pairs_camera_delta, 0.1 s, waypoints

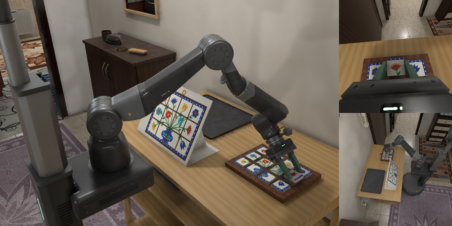R 468 224 1267, 45 87 -21, -82 30 -49, 49. Base. Camera 854, -6 -89 -45

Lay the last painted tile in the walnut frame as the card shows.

position x=-2 y=+5 z=+6 grip=-10 | base forward=+0 left=+0 turn_left=+0.0
